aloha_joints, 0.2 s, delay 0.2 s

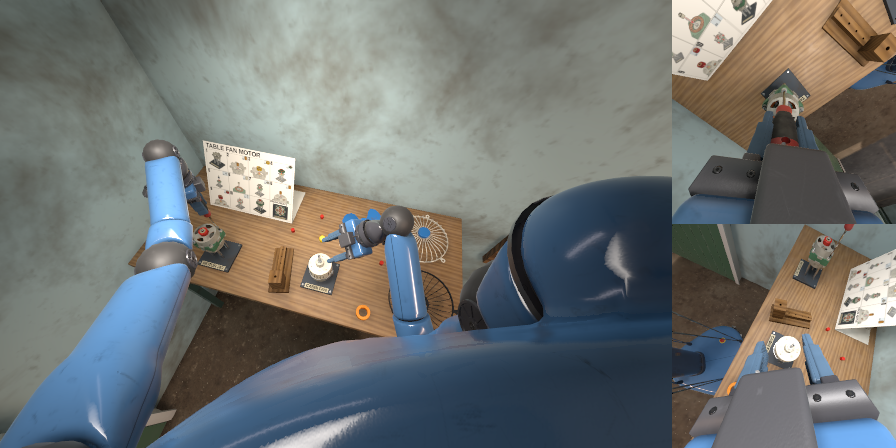R joints 10 -11 135 44 -105 -82, 392 -119 1126, 29 63 -72, 95 -9 30, 50. L joints 1 51 49 0 -100 -88, 704 225 1098, 0 0 -100, -100 -4 0, 31. Torso joints 840. Base. Camera 94 -25 1752, 50 -19 -84, -35 -94 0
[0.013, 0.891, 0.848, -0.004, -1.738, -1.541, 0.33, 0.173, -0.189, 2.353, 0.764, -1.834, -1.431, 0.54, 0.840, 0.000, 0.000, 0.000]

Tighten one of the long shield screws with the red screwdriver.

[0.015, 0.898, 0.822, 0.005, -1.724, -2.502, 0.00, 0.172, -0.186, 2.351, 0.763, -1.835, -1.429, 0.54, 0.840, 0.000, 0.000, 0.000]
